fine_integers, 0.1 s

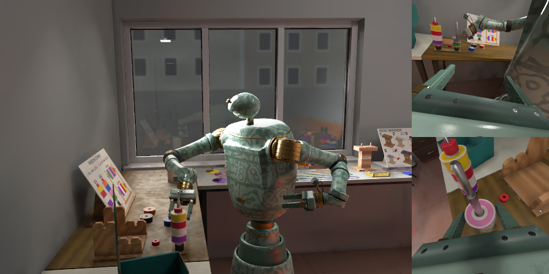R 556 72 907, 55 56 -62, 71 -70 0, 67. L 148 285 943, 62 -77 -15, -78 -63 -4, 110. Base. Camera 1172 1167 1419, -56 -81 -14, -82 57 -2
55575,7242,90725,-23577,-9844,-11459,6742,14818,28455,94287,18315,-9124,16016,11000,0,0,0

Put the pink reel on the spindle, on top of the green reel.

55616,7252,90637,-23581,-9843,-11456,7898,14839,28455,94311,18317,-9125,16014,11000,0,1,0
